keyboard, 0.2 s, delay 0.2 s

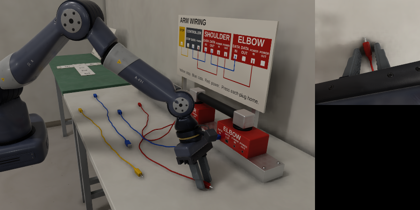R 126 451 597, 29 93 -24, -63 0 -78, 29. Base. Camera 467, 0 36 93, 100 0 0

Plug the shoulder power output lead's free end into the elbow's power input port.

> x29
